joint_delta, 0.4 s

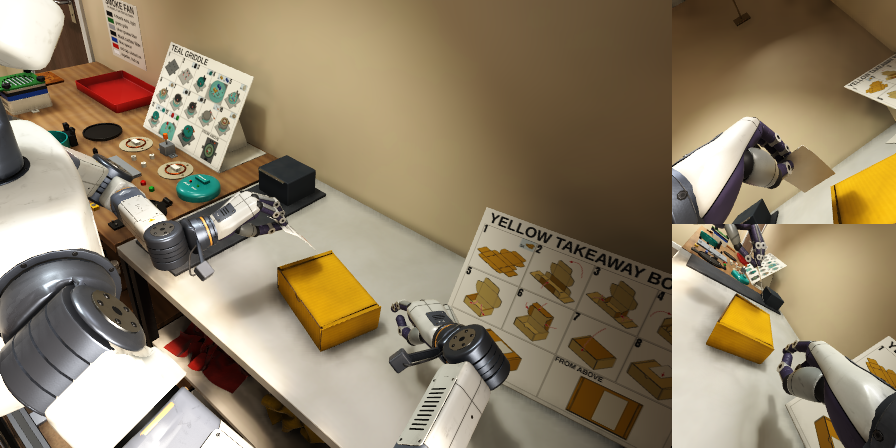R joints 35 50 -35 90 103 -58 -56, 568 -222 887, 13 32 -94, 37 86 34, 0, tips 33 78 94, 29 110 121, 5 40 64, -10 38 59, -22 38 55. L joints 36 43 -81 136 -52 -83 84, 479 96 982, 85 -4 -53, -53 3 -85, 0, tips 15 -41 123, 21 -52 125, 4 -52 125, -13 -49 121, -28 -49 110. Torso joints 683. Base. Camera 72 -609 1575, 50 64 -59, 81 -58 6

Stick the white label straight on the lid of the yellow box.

R501500500499501499500501t500500500i500500500m500500500r500500500l500500500 L518375490428505491457501t500494498i500505498m500503499r500501500l500500500 T499 B500500500
